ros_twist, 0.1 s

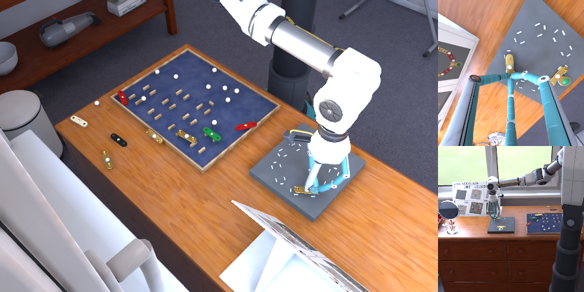R 622 -331 47, 0 3 -100, -40 92 3, 1, tips 0 -8 199, 6 3 199, -5 3 199. Base. Camera 998 -736 837, -58 24 -78, 42 91 -3

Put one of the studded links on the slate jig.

twist: {linear: {x: -0.003, y: -0.016, z: -0.009}, angular: {x: -0.13, y: 0.06, z: 0.00}}
gripper: {position: 0.000}
thumb: {thumb_x: 0.000, thumb_y: 0.000, thumb_z: 0.000}
index: {index_x: 0.000, index_y: 0.000, index_z: 0.000}
middle: {middle_x: 0.000, middle_y: 0.000, middle_z: 0.000}
cmd_vel: {linear: {x: 0.000, y: 0.000}, angular: {z: 0.00}}
